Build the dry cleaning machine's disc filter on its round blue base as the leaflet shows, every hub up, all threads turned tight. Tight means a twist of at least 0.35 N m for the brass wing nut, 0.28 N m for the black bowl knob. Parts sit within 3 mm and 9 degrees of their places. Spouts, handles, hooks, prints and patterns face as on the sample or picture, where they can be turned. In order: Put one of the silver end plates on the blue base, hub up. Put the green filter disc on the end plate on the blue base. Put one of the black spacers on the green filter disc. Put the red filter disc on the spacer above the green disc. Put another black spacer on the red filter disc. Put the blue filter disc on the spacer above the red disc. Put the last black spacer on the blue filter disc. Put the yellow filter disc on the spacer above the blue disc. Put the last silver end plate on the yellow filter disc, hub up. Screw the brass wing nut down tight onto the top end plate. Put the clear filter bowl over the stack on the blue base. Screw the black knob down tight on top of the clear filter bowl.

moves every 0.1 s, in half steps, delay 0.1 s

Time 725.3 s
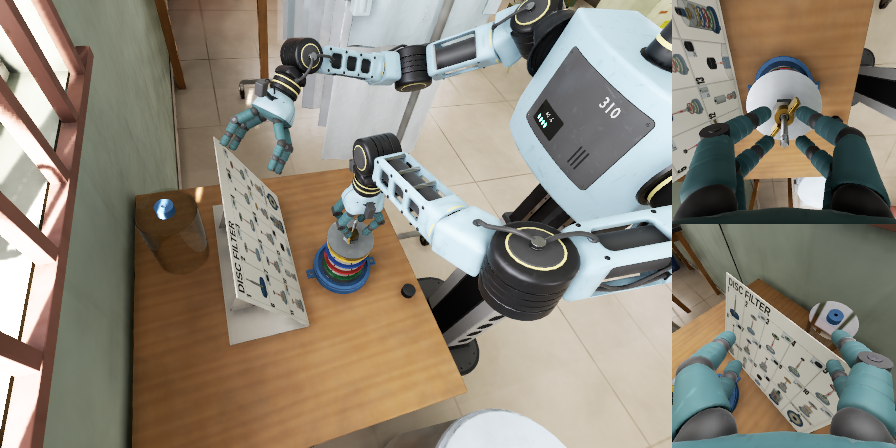C555 R477631383462562431413501549099t519442631i519558631m481558631r481442631e567614452 L535659363500600500594500533025t519521631i519479631m481481631r481521631e572585299

L505498497500368500500
L502498499500368500500
L502498499500368500500
L502500499500368500500
L502500499500370500500
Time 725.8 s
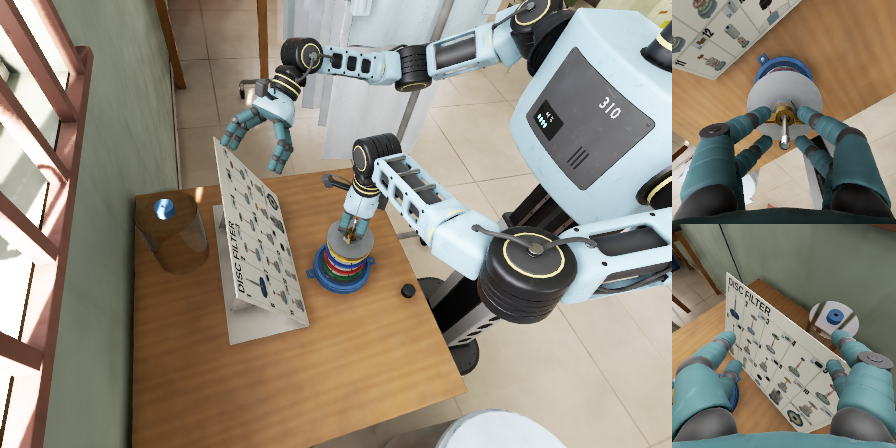C555 R478631383462562431413501549099t519442631i519558631m481558631r481442631e567614452 L535659363500600500525500597026t519521631i519479631m481479631r481521631e573587299

L502498499500370502500
L502498499498368500500
L504500499498370500500
L502506499500380500500
L502512499500396500500
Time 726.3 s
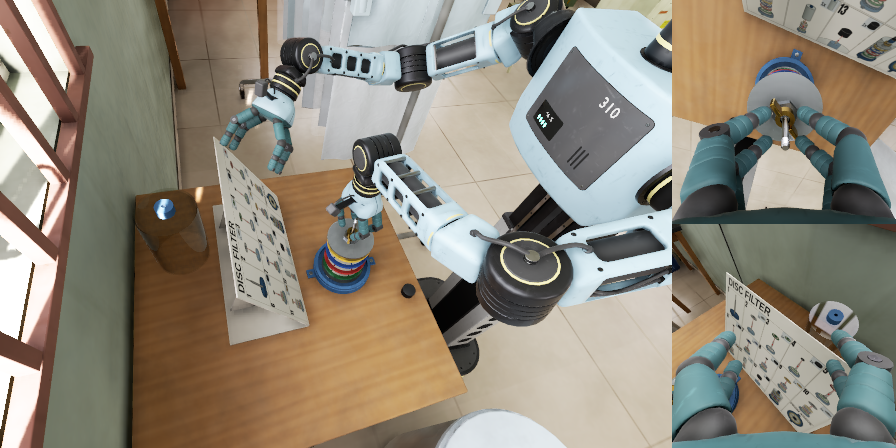C555 R478631383462562431413501549099t519442631i519558631m481558631r481442631e567614452 L535659363500600500434500575026t519521631i519479631m481479631r481521631e574589298

L502524499500430500500
L504530499500464500500
L502524499
hold
hold
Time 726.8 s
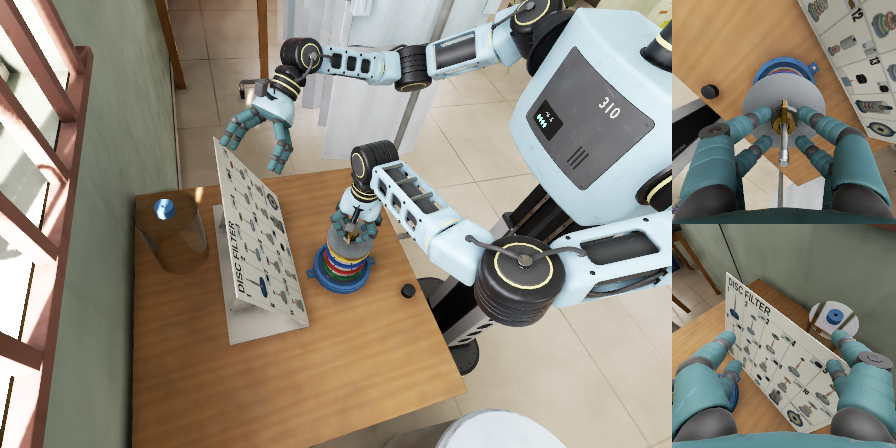C555 R478631383462562431413501549099t519442631i519558631m481558631r481442631e567614452 L535664363500600500406500535026t519521631i519479631m481479631r481521631e574593299

hold
hold
L502498499500504500500t499495500i500505500m500505500r500494500
L502498499500506500500
L502498499500508500500
L504500499500512500500t500495500i500505500m500505500r500494500
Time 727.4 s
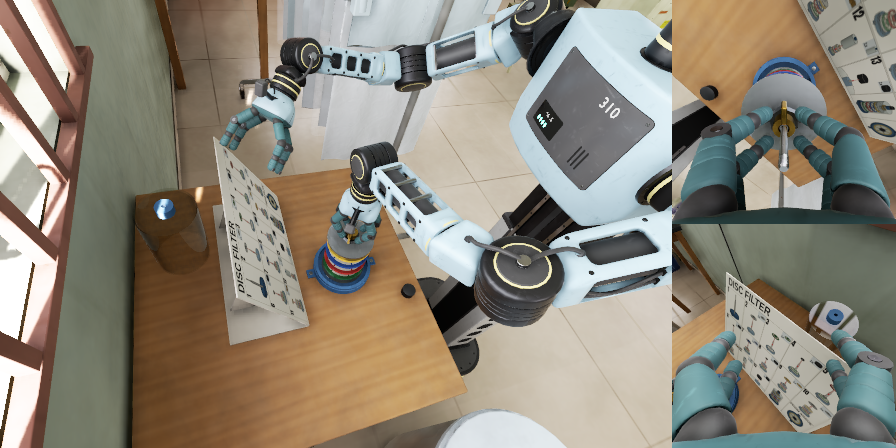C555 R478631383462562431413501549099t519442631i519558631m481558631r481442631e567614452 L535664363500600500407500536020t519518631i519482631m481482631r481518631e575593299

L504500499500530500500t500495500i500505500m500505500r500494500
L502500499500550500500t500495500i500505500m500505500
L503498497500566502500t500495500i500505500m500505500r500494500
L503498497502574500500t500495500i500501500m500505500r500499499
L503500497502578500500t500495500i500500499m500505500r500499499
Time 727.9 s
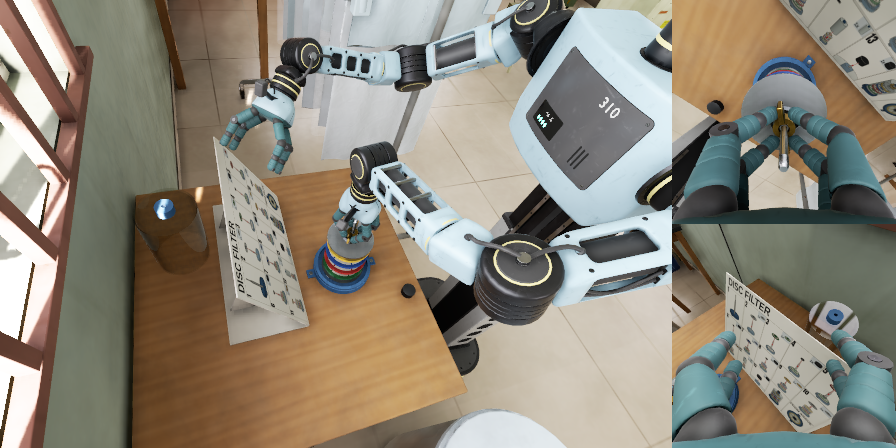C555 R478631383462562431413501549099t519442631i519558631m481558631r481442631e567614452 L535664363500600500419500559008t518511631i519487631m481488631r481513632e574592300

L503500497500578500500t500495500i500499500m500505500
L502500499500572502500m500505500
L504498499500562500500t500490495i500519492m500515492r500480491
L505500497500540500500t500480487i500535479m500530479r500463478
Lt500473479i500544465m500539465r500455464
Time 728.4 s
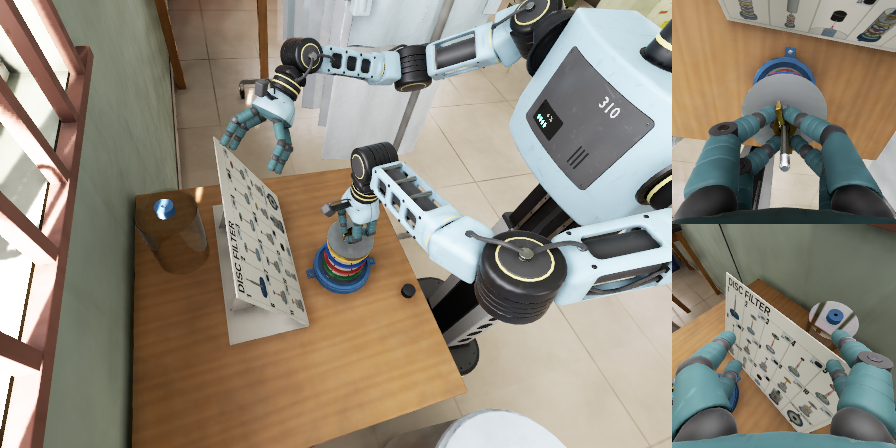C555 R478631383462562431413501549099t519442631i519558631m481558631r481442631e567614452 L535664363500600500462500592003t518506631i519487631m481494631r481514632e574590300

L503498497i500541467m500537468r500457466
Li500540468
Lt500473481
hold
L503496497500514500500
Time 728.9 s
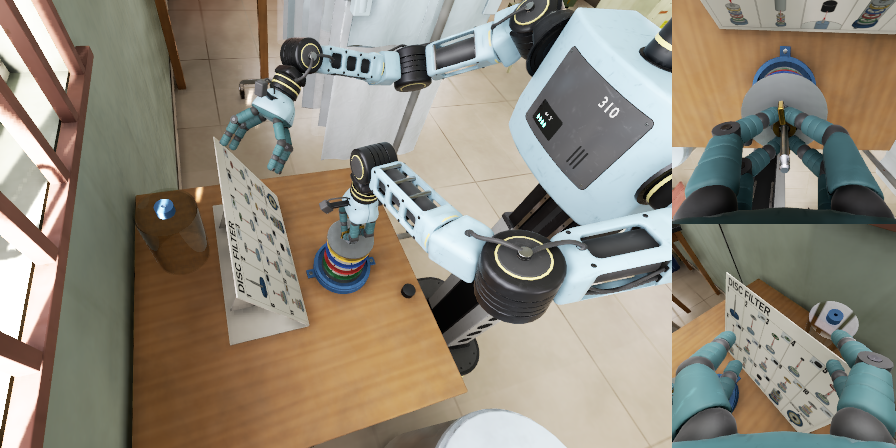C555 R478631383462562431413501549099t519442631i519558631m481558631r481442631e567614452 L535665363500600500470500595000t519505630i519490630m481495630r481511631e574590300

L503496497500538500500
L503496497500562502500
L503496497501576502500
L503496497501582502500
L503498497502582500500
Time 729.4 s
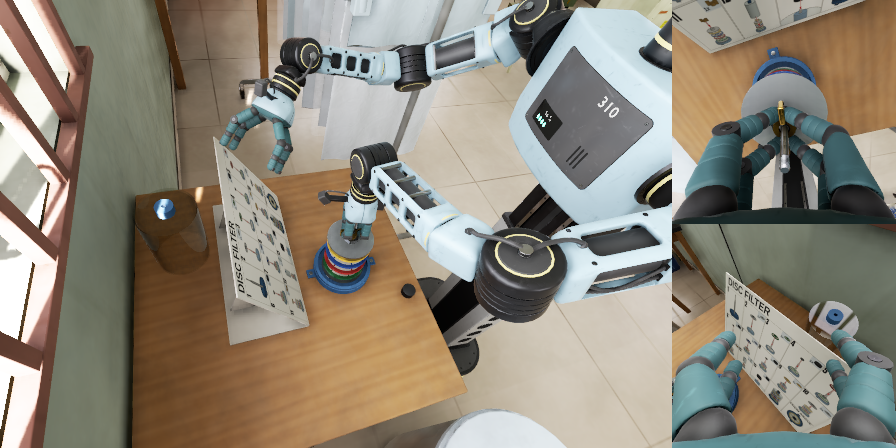C555 R477631383462562431413501549099t519442631i519558631m481558631r481442631e567614452 L535665363500600500506500600000t519505630i519490630m481495630r481511631e573589300

L503498497500578500500
L503496497500570500500
L503496497500554502500
hold
hold
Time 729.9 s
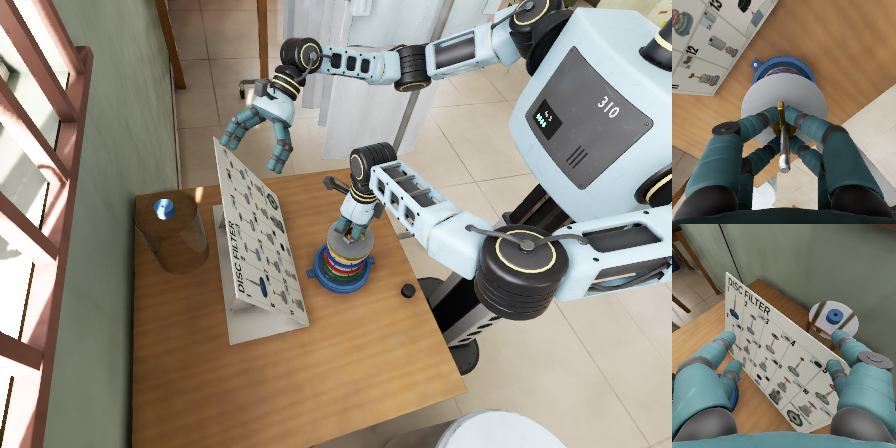C555 R477631383462562431413501549099t519442631i519558631m481558631r481442631e567614452 L535665364500600500554500584000t519505630i519490630m481495630r481511631e573588300

L503496495500504500500
hold
hold
hold
L503496495502524500500
